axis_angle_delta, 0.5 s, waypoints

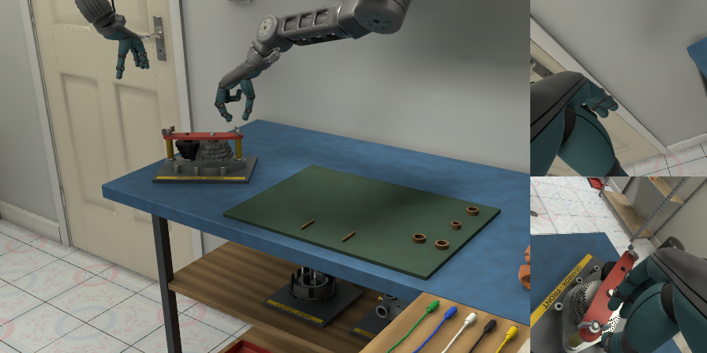R 269 96 948, 0 0 -100, -56 83 0, 24, tips 15 27 124, 23 66 125, 6 66 126, -10 41 66. L 299 491 1012, 1 0 -100, -99 -17 -1, 96, tips 15 12 123, 21 -106 124, 4 -106 125, -13 -107 122. Base. Camera -1010 -1001 1473, 72 58 -38, 61 -79 -5

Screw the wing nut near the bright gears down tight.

right position: -1.2 -0.7 -1.0; rotation: -0.98 -0.21 -0.04 0.5; gripper: 2.2; thumb: 0.0 0.2 0.0; index: 0.0 0.0 0.0; middle: 0.0 0.0 0.0; ring: 0.0 0.0 0.1
left position: 0.0 0.0 0.0
base: 0.0 0.0 0.0
